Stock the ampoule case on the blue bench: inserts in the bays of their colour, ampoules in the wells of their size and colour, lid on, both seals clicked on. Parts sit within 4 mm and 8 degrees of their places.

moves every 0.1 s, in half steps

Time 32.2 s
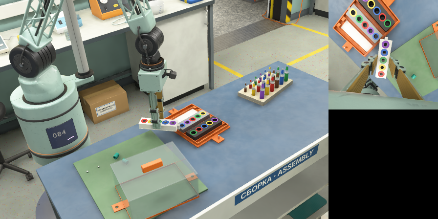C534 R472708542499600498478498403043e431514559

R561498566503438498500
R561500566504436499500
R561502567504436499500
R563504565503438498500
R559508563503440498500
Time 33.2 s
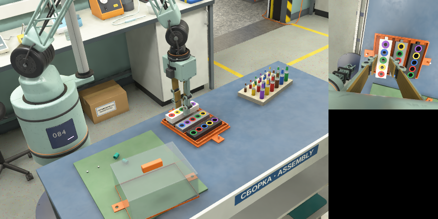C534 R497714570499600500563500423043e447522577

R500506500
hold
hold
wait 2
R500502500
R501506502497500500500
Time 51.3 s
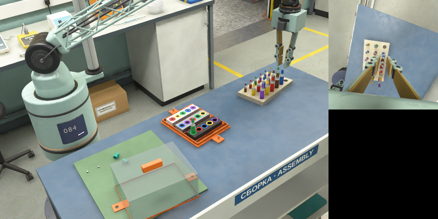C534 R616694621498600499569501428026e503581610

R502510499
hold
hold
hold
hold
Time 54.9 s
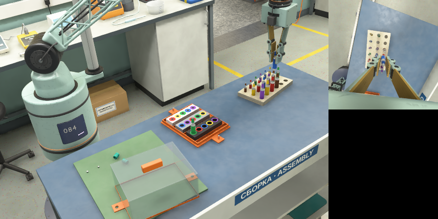C534 R604683611502600501569499427018e491559604

R410502432
R413502433498502504500
R413502433498502504500
R413502433
R412502431499502506500
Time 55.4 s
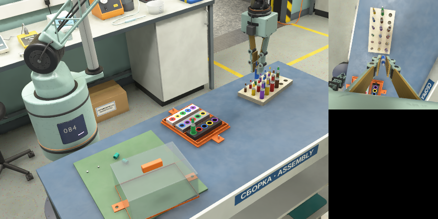C534 R577684590502600500567499426018e476539594

R412502431
R413504433498504504500
R413502433
R412502431498502504500
R413502432
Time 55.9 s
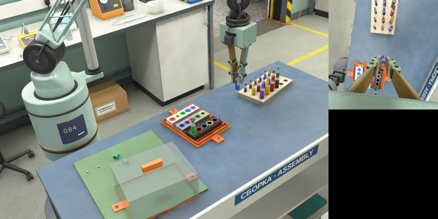C534 R553685572502600500565499424018e463527584

R416504433500502503500
R415504431498504504500
R412502431
R413504432498502504500
R416510433
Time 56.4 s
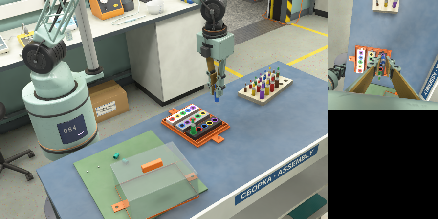C534 R530686554502600500563499423018e450518574

R421520437498502504500
R439544451
R462566468
R485570486
R498556497
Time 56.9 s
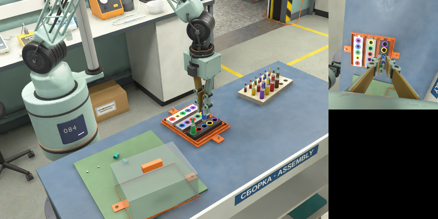C534 R518700544500600500563500422018e450520566

R500534500
R502520499
hold
hold
hold
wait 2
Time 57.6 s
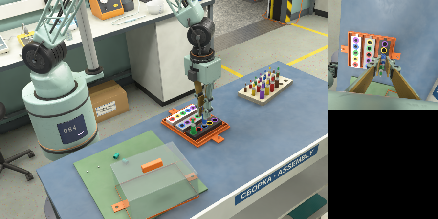C534 R518704544500600500563500422018e453522565

R498502501
R498508501
R498512501
R500512500
R500510500
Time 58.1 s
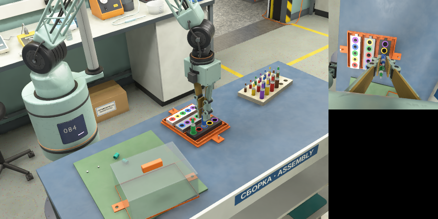C534 R518706544500600500563500422018e455523565

R500510500
R500510500
R500510500
R500510500
R500512500
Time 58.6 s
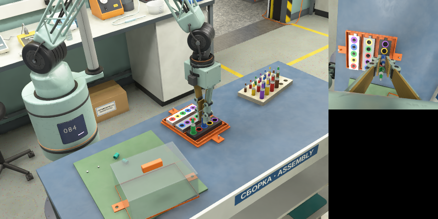C534 R518709544500600500563500422018e457525564

R500512500
R500512500
R500508500
R500504500
hold
hold
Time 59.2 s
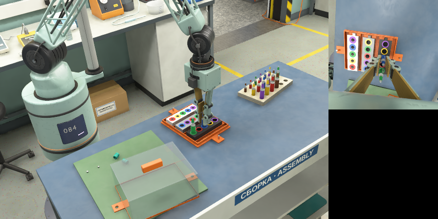C534 R518711544500600500563500422018e458526564

R500500500500502500510
R500500500500502500508
hold
hold
hold
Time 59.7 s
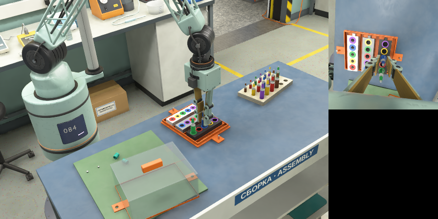C534 R518711544500600500562500422026e458526564

hold
R500490500
R500474500
R505454504
R514436509500498500500
R532430523
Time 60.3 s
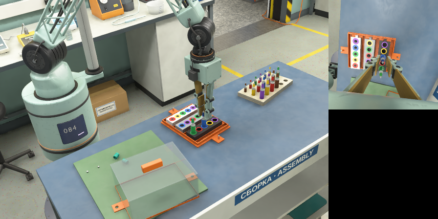C534 R519702545501600499563499422026e453522566

R557442540501498502500
R579460553501498502500
R587476560501496502500
R589484564
R591492562500496497500
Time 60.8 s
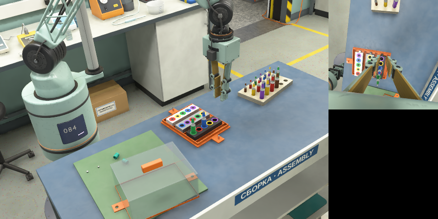C534 R539691559499600499564500424026e457523576

R591496562500496497500
R589496564
R591498562503498498500
R591500562502496496500
R591500562502496496500
